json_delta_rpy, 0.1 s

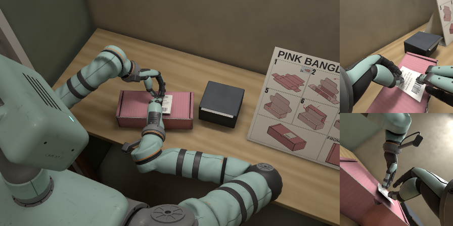R 472 -22 879, 68 16 -71, 68 21 70, 6, tips 13 26 105, 13 53 105, 5 37 62. L 529 2 860, -25 -46 -85, -96 26 14, 6, tips 13 -30 104, 18 -49 105, 4 -47 104. Base. Camera -44 -327 1743, 49 26 -83, 40 -92 -5

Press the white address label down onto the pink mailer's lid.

{"right": {"position": {"x": 6.5, "y": 4.2, "z": -4.6}, "rotation": {"roll": 0.6, "pitch": 1.6, "yaw": 1.5}, "grip": 0.09}, "left": {"grip": 0.20}}
